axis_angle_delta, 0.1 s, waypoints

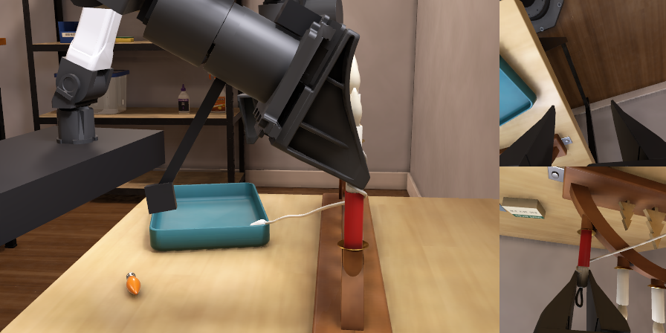R 605 -147 137, 82 30 -50, -35 94 0, 13. L 392 299 87, 6 2 -100, 5 100 2, 75. Camera 675 -632 257, -30 93 -23, 95 30 -1

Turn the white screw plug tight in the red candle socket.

right position: 0.3 0.1 0.0; rotation: 0.01 -0.01 -1.00 25.2; gripper: 0.9
left position: 0.0 0.0 0.0
